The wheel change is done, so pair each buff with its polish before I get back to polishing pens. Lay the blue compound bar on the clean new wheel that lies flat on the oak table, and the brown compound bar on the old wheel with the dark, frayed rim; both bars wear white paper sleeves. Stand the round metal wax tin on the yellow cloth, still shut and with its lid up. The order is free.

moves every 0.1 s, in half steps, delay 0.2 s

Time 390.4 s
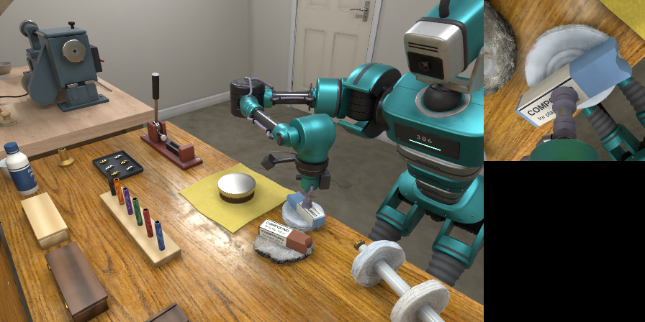C530 R537619402500600500497500600040e504576463

R500474500
R504456505
R510442514
R518434524
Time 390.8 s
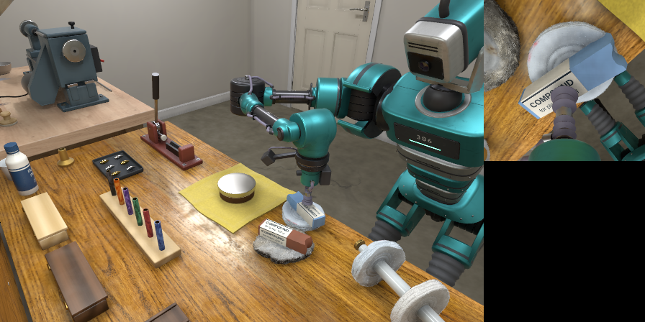C530 R537615402500600500497500600040e504575463

R525434535e502466518
R528438537e504466519
R524444532e506470513
R517460521
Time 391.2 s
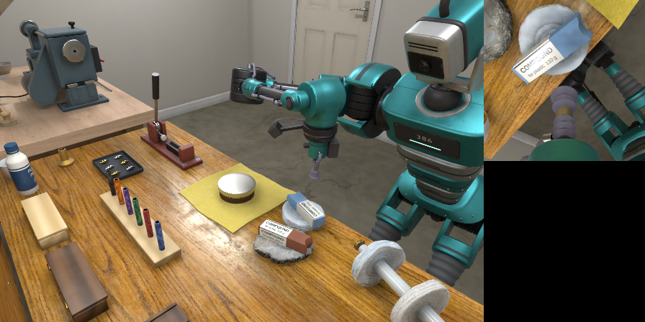C530 R541603407500600500497500600040e505569466

R506482509
hold
hold
hold
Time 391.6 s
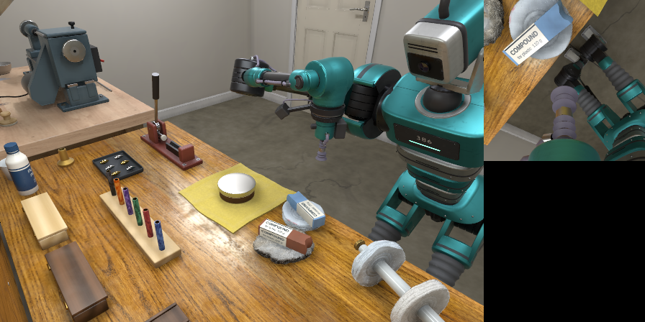C530 R544594412500600500497500600040e506564468

hold
hold
hold
hold
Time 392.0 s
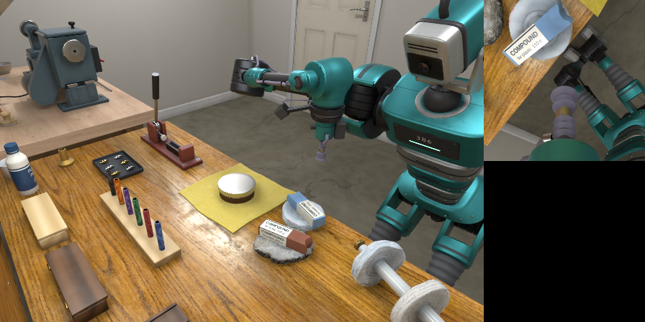C530 R544594412500600500497500600040e506565468

hold
hold
hold
hold
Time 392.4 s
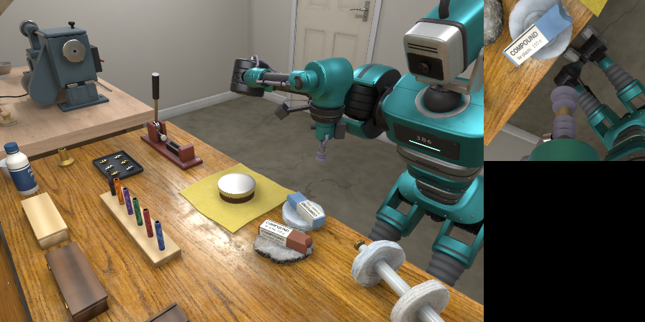C530 R544594412500600500497500600040e506565468

done
